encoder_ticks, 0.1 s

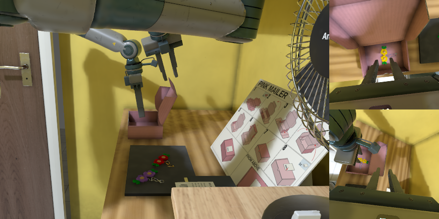R joints 87 20 -85 98 -122 82 27, 725 -8 250, 51 10 -85, 69 -64 34, 30. L joints 90 25 -111 84 -91 59 16, 702 113 78, 12 -13 -98, -69 -73 1, 41. Torso joints 753. Base. Camera -41 -614 416, 74 60 -30, 64 -77 5
3036,2275,1083,3162,663,2980,2359,30,3070,2336,784,3000,1017,2719,2228,41,753,0,0,2048

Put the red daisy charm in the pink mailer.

3035,2275,1083,3160,664,2980,2358,30,3081,2338,791,3004,1028,2733,2225,41,753,0,0,2048
